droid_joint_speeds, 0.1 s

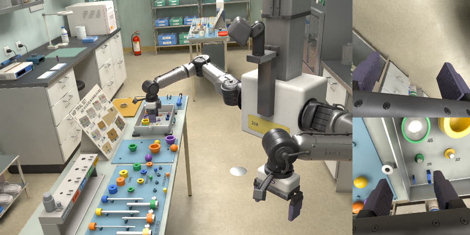R joints 76 116 -87 108 93 -79 36, 218 -661 97, 0 -1 -100, -70 -71 1, 68. L joints 117 57 -104 95 105 -97 37, 525 358 263, 0 0 -100, 0 -100 0, 94. Torso joints 290. Base. Camera 1147 779 864, -55 -73 -42, -77 63 -8

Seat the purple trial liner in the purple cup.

[-0.16, 0.02, 0.25, 0.67, -0.01, -0.04, 0.67, 0.28, 0.07, -0.03, 0.03, -0.05, 0.05, -0.09, -0.01, 0.00, -0.052, 0.000, 0.000, 0.00]
